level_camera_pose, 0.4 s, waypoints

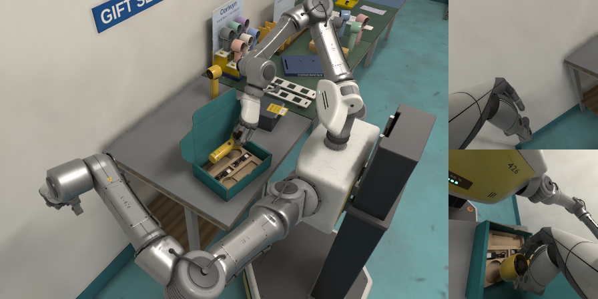R 53 838 892, -43 90 8, 3 10 -99, 43, tips 14 21 134, 26 81 136, 7 80 135, -12 46 60. L -412 791 556, 0 100 0, 82 0 -57, 6, tips 17 -35 123, 18 -67 124, 7 -47 80, -11 -44 71. Base. Camera 963, 0 71 70, 100 0 0
R513709473457590508503510401043t500500500i500500500m500500500r500500500 L397698389500600500582500443006t500500500i500500500m500500500r500500500 B500500500

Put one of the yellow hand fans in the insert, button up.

R512712475459591507501508400029t502524494i498486497m500488497 Li500501501
